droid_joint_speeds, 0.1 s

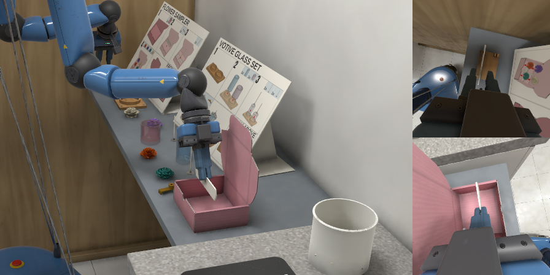R joints 68 7 95 -22 -78 43, 190 -697 101, -19 -51 -84, -94 35 0, 2. L joints -19 5 98 -27 -100 83, 479 188 89, 15 43 -89, 94 -34 0, 24. Torso joints 800. Base. Camera -779 -1774 848, 61 68 -41, 76 -65 5

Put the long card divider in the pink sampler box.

[-0.07, 0.07, -0.18, -0.06, 0.06, 0.15, 1.00, 0.00, 0.00, 0.00, 0.00, 0.00, 0.00, 0.75, 0.000, 0.000, 0.000, 0.00]
